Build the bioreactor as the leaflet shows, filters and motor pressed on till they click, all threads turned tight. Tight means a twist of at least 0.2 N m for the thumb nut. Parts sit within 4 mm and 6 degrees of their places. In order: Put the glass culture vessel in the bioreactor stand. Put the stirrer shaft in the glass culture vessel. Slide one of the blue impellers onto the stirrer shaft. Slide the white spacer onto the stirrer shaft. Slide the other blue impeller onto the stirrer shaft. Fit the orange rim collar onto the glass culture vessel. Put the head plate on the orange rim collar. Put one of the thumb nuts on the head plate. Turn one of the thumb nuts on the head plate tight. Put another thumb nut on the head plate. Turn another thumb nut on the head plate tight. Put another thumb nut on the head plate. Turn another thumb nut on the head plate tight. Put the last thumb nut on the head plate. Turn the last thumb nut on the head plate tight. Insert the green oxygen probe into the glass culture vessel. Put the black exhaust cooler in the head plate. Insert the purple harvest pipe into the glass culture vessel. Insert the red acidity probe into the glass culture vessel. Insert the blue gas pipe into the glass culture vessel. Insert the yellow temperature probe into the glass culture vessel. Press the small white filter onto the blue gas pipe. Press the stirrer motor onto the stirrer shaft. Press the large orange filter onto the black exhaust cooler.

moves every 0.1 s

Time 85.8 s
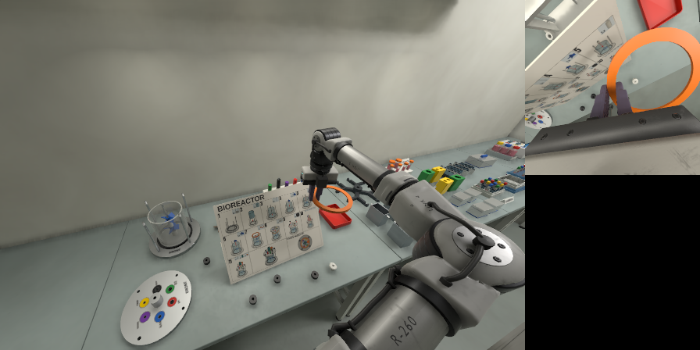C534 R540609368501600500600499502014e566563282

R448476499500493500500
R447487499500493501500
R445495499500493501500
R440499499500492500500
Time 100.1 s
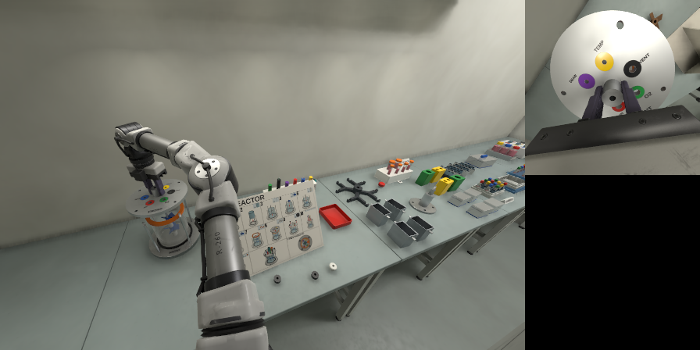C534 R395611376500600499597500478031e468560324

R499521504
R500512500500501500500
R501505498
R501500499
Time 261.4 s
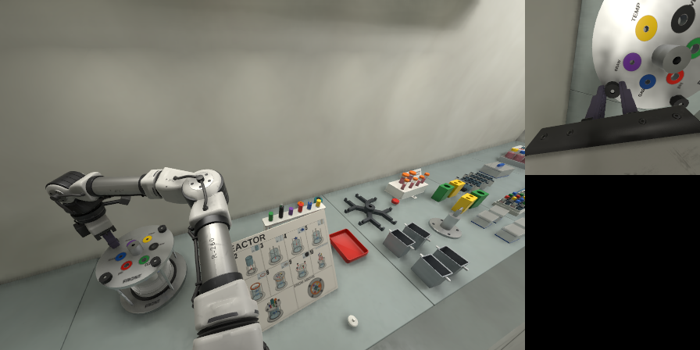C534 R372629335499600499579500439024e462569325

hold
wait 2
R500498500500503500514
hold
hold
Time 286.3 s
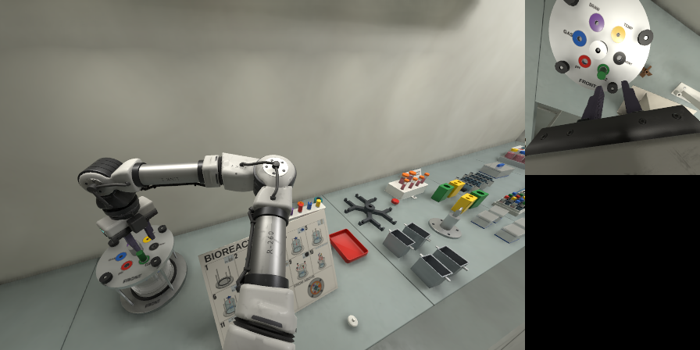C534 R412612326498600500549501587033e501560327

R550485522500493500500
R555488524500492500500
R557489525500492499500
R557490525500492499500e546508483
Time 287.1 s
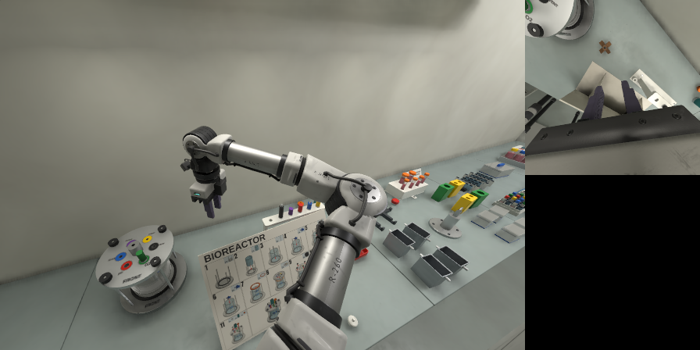C534 R461603346499600500528501596033e540562311

R557489525501492499500e529495475
R556489526500492499500e525500478
R557490526500492499500e520490476
R557490525500492499500e517489478
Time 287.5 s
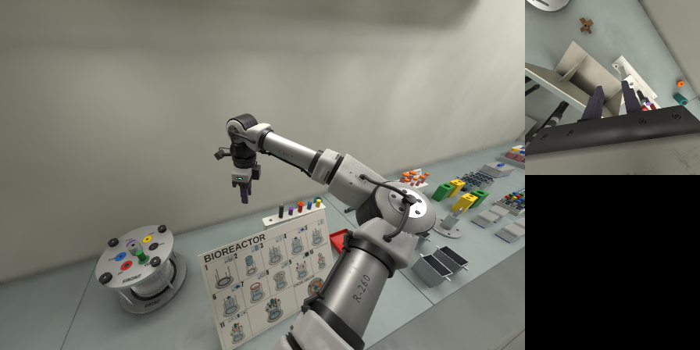C534 R485598357499600500516500599033e551560301

R556489524500492500500
R554492524500492500500
R548502522500493499500
R540513518500494499500e506497491
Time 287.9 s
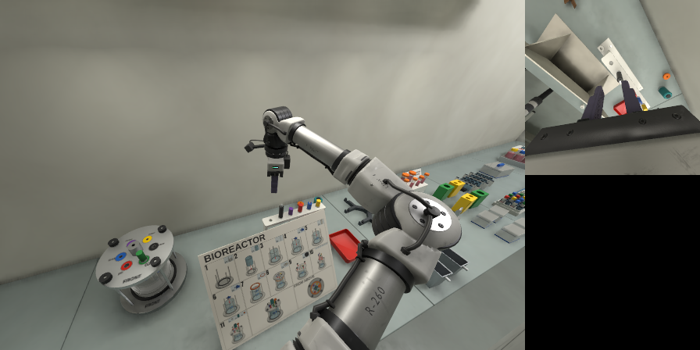C534 R507597367499600499505501600033e556561295

R527525512e506499492
R514530506501498499500
R505526502
R501517501
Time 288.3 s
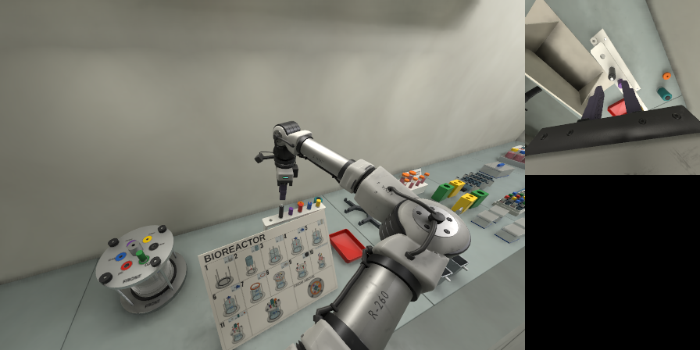C534 R513608369500600500503500600033e559563293

R499509500
R499504500
R500502500
hold
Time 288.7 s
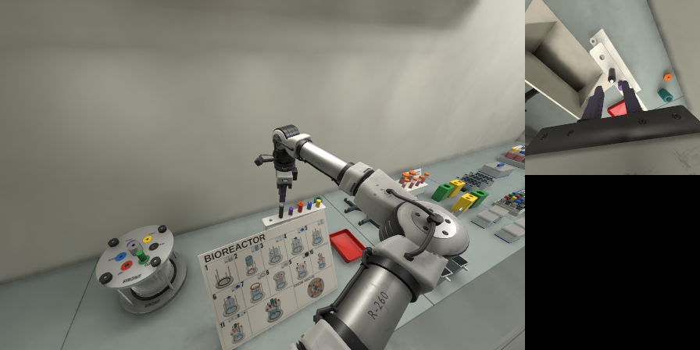C534 R513610369500600500503500600033e559564293

hold
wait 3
R500502500
hold
hold
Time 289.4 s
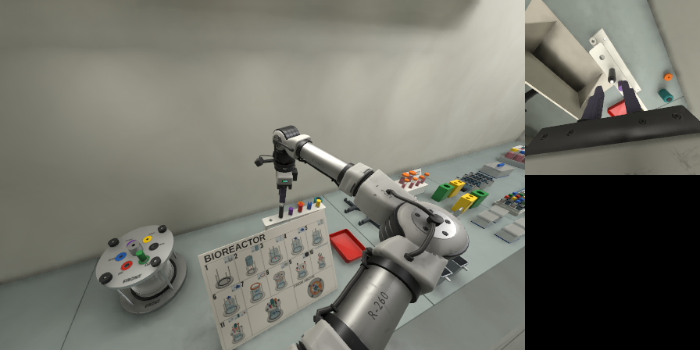C534 R513610369500600500503500600033e559564293

hold
R500505500
R500511500
R500519499
R500525499500500501500
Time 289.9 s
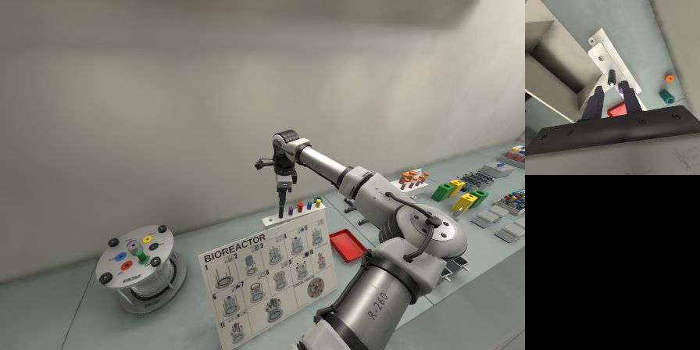C534 R513615369500600500503500600033e560566293

R500527499
R500526500
R500520500
R500514500
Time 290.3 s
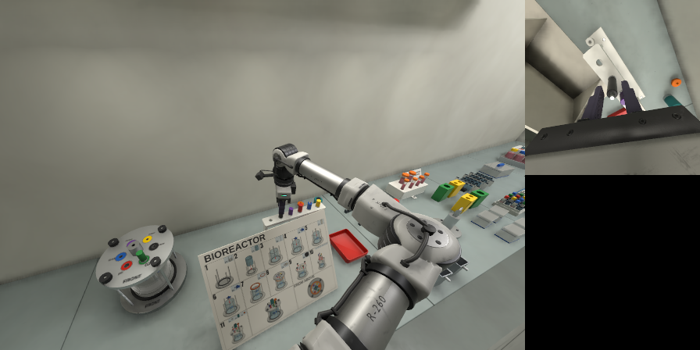C534 R513625369500600500503500600033e561572293

R500507500
R500502500
hold
R500500500500500500468
hold
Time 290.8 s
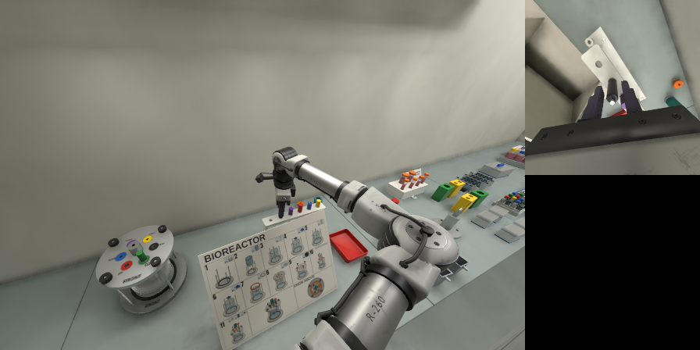C534 R513627369500600500503500600033e561573293

hold
hold
hold
hold
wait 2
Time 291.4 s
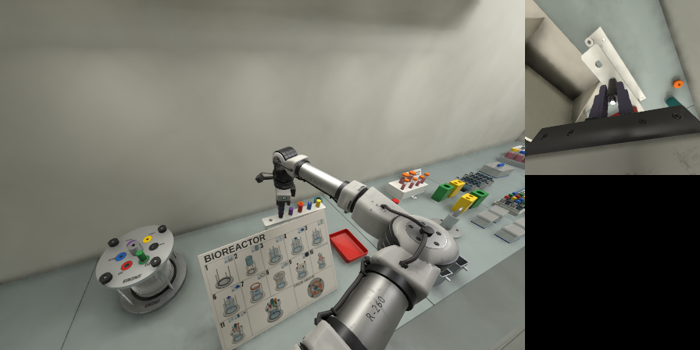C534 R513627369500600500503500600017e561573293

R500493500
R500484500
R500469500
R498459499
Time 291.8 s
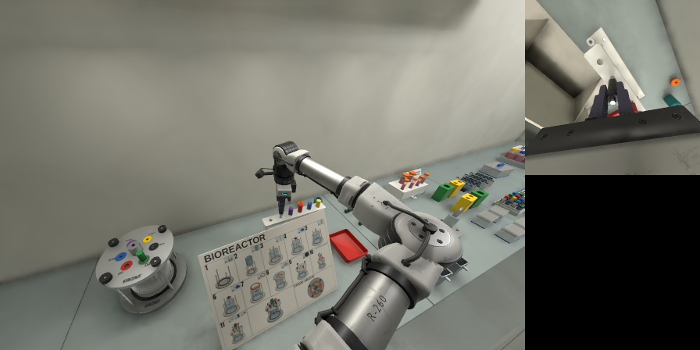C534 R513620369500600500503500600017e561569293

R488457496500498500500
R474463492500496500500
R459476487500493499500
R448488483499491500500
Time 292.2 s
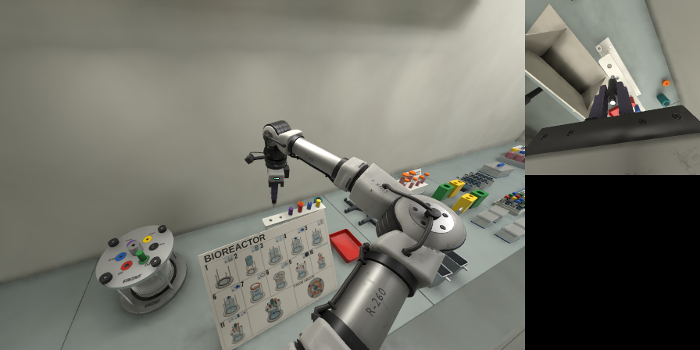C534 R503605366500600501497499600017e557561295

R442493480499490500500
R440493480500489500500
R440494479500489501500
R440494479500490501500
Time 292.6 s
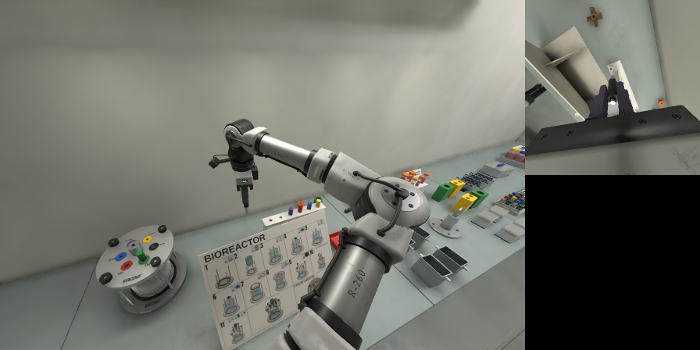C534 R477602357500600500481500598017e548558303

R440494480500490500500
R440494480500489500500
R440494480500489501500
R440493480500490501500
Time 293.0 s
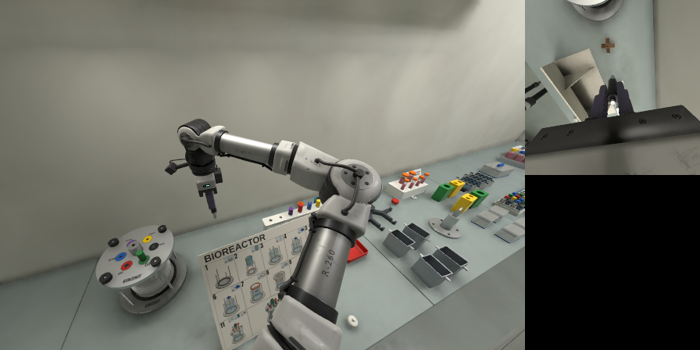C534 R451600348500600500466500594017e533555313

R440493480500490500500
R440494480500489500500
R440494481500489501500
R442495481500490501500
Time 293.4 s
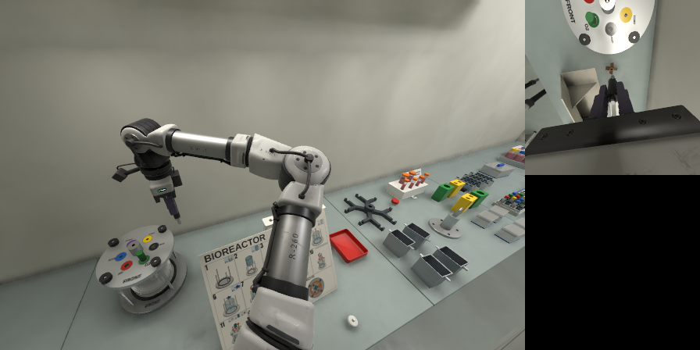C534 R425597340500600500452500587017e512552321

R449503482500491500500
R458513485500493500500
R472524491500495501500
R485531495
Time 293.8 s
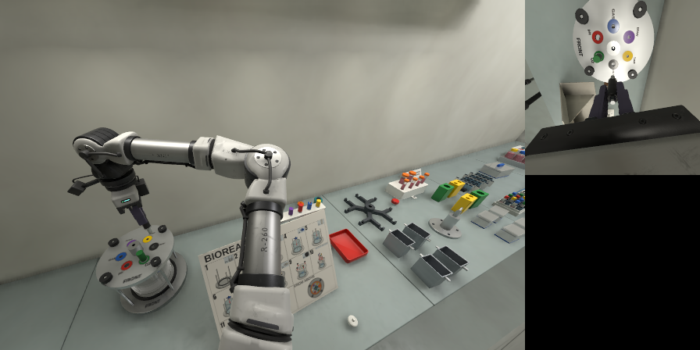C534 R407602334500600500442500582017e496554325

R494527498500499501500
R499517499
R500509500
R501504500
